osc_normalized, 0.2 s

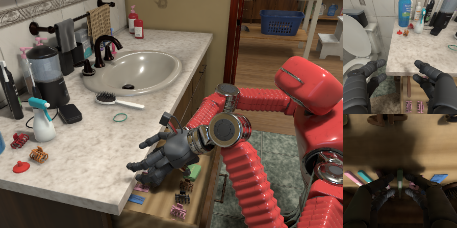R 698 179 646, 54 -3 -84, 5 100 0, 23, tips 18 -20 147, 18 19 147, -18 19 147, -18 -19 147. L 629 420 937, 85 0 -53, 0 -100 0, 62, tips 18 39 147, 18 -39 147, -18 -39 147, -18 39 147. Camera 413 917 1392, 23 -82 -52, -96 -27 -1

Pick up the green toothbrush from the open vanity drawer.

[0.000, 0.000, 0.000, 0.000, 0.000, 0.000, 0.69, 0.000, 0.019, -0.001, 0.000, -0.018, -0.002, 0.000, -0.020, 0.000, 0.000, 0.015, 0.000, 0.000, 0.000, 0.000, 0.000, 0.000, 0.000, 0.01, 0.000, 0.000, 0.000, 0.000, 0.000, 0.000, 0.000, 0.000, 0.000, 0.000, 0.000, 0.000]
